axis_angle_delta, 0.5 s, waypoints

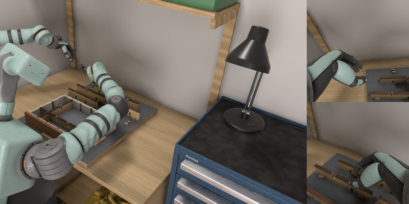R 682 133 119, -2 53 -85, 100 2 -1, 23, tips 13 22 105, 18 57 106, 4 57 105. L 672 289 222, 24 -48 -84, -90 -44 0, 22, tips 13 -22 105, 18 -57 105, 3 -57 105. Base. Camera -238 -817 839, 72 46 -52, 58 -81 8

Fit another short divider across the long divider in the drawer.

right position: 0.1 2.4 -1.8; rotation: 0.20 -0.65 0.74 0.5; gripper: 2.2; thumb: 0.0 0.0 0.0; index: 0.0 0.0 0.0; middle: 0.0 -0.1 0.0
left position: 3.0 1.5 1.2; rotation: -0.07 -0.07 -0.99 4.2; gripper: 2.2; thumb: 0.0 0.0 0.0; middle: 0.0 0.0 0.0
base: 0.0 0.0 0.0
